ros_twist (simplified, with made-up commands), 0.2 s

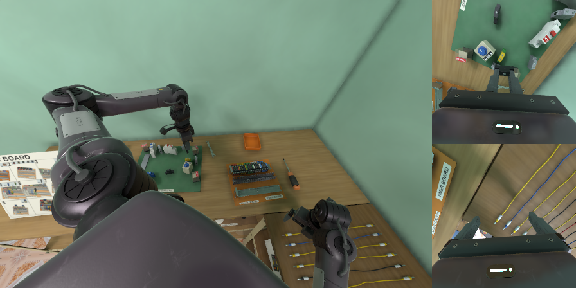R 432 -102 59, 0 0 -100, 0 -100 0, 110. L 370 503 148, 0 0 -100, 38 93 0, 21. Base. Head 43 48. Camera 112 57 714, 49 45 -75, 68 -73 0

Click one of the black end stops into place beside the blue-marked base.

right_twist: {linear: {x: 0.000, y: 0.000, z: 0.000}, angular: {x: 0.00, y: 0.00, z: 0.00}}
right_gripper: {position: 0.110}
left_twist: {linear: {x: 0.155, y: -0.061, z: -0.024}, angular: {x: -0.04, y: -0.01, z: -0.08}}
left_gripper: {position: 0.000}
cmd_vel: {linear: {x: 0.000, y: 0.000}, angular: {z: 0.00}}
head: {pan: 0.00, tilt: 0.00}
